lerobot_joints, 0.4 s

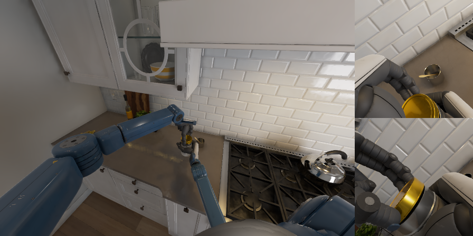R joints -5 -1 11 105 -11 -13 98, 766 -354 145, 91 40 -9, 40 -92 0, 20, tips 21 39 175, 29 90 177, 6 71 174, -18 80 172, -39 123 155. L joints 79 -10 -89 63 67 -56 31, 722 -378 218, -11 -1 -99, -67 74 6, 77, tips 22 -16 176, 33 -114 178, 8 -115 178, -15 -61 79, -31 -60 72. Torso joints 600. Camera 141 -41 820, 76 -35 -54, -41 -91 0
{"right_j1.pos": -5.4, "right_j2.pos": -0.5, "right_j3.pos": 10.8, "right_j4.pos": 104.7, "right_j5.pos": -11.0, "right_j6.pos": -13.3, "right_j7.pos": 98.2, "right_grip.pos": 15, "right_thumb_x.pos": 21.2, "right_thumb_y.pos": 38.7, "right_thumb_z.pos": 174.6, "right_index_x.pos": 29.1, "right_index_y.pos": 89.7, "right_index_z.pos": 176.8, "right_middle_x.pos": 6.5, "right_middle_y.pos": 71.0, "right_middle_z.pos": 174.4, "right_ring_x.pos": -17.6, "right_ring_y.pos": 79.8, "right_ring_z.pos": 171.6, "right_little_x.pos": -39.1, "right_little_y.pos": 123.5, "right_little_z.pos": 155.5, "left_j1.pos": 79.1, "left_j2.pos": -10.1, "left_j3.pos": -89.4, "left_j4.pos": 63.0, "left_j5.pos": 66.9, "left_j6.pos": -55.5, "left_j7.pos": 31.2, "left_grip.pos": 57, "left_thumb_x.pos": 22.1, "left_thumb_y.pos": -15.8, "left_thumb_z.pos": 176.4, "left_index_x.pos": 33.3, "left_index_y.pos": -114.0, "left_index_z.pos": 178.1, "left_middle_x.pos": 8.2, "left_middle_y.pos": -114.6, "left_middle_z.pos": 177.6, "left_ring_x.pos": -14.7, "left_ring_y.pos": -60.6, "left_ring_z.pos": 79.5, "left_little_x.pos": -31.3, "left_little_y.pos": -59.6, "left_little_z.pos": 72.3, "t1.pos": 599.8}

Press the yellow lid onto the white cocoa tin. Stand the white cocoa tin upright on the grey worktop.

{"right_j1.pos": -5.4, "right_j2.pos": -0.4, "right_j3.pos": 10.8, "right_j4.pos": 104.9, "right_j5.pos": -11.1, "right_j6.pos": -13.7, "right_j7.pos": 98.1, "right_grip.pos": 4, "right_thumb_x.pos": 23.1, "right_thumb_y.pos": 58.7, "right_thumb_z.pos": 170.6, "right_index_x.pos": 28.8, "right_index_y.pos": 80.1, "right_index_z.pos": 174.9, "right_middle_x.pos": 6.6, "right_middle_y.pos": 69.7, "right_middle_z.pos": 173.8, "right_ring_x.pos": -17.2, "right_ring_y.pos": 75.1, "right_ring_z.pos": 170.2, "right_little_x.pos": -38.6, "right_little_y.pos": 124.2, "right_little_z.pos": 155.7, "left_j1.pos": 78.9, "left_j2.pos": -9.4, "left_j3.pos": -89.6, "left_j4.pos": 64.8, "left_j5.pos": 66.2, "left_j6.pos": -55.8, "left_j7.pos": 32.5, "left_grip.pos": 46, "left_thumb_x.pos": 23.5, "left_thumb_y.pos": -46.6, "left_thumb_z.pos": 171.6, "left_index_x.pos": 32.7, "left_index_y.pos": -99.3, "left_index_z.pos": 175.8, "left_middle_x.pos": 8.8, "left_middle_y.pos": -99.1, "left_middle_z.pos": 174.5, "left_ring_x.pos": -15.1, "left_ring_y.pos": -61.0, "left_ring_z.pos": 79.0, "left_little_x.pos": -30.3, "left_little_y.pos": -58.9, "left_little_z.pos": 72.0, "t1.pos": 599.9}
